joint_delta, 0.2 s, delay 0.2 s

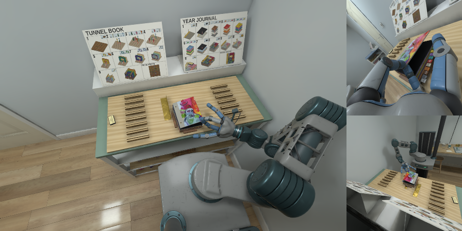R joints 113 -62 67 133 -78 10 60, 345 -66 100, 60 79 -13, 3 -19 -98, 0, tips 0 -8 156, 97 0 156, 0 7 156, -98 0 156. Torso joints 581. Base. Head -10 58. Camera 8 151 738, 52 -9 -85, -17 -99 0

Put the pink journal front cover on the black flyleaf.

R512485504490497498506500t500525482i500500500m500463469r499500500 T497 B500500500
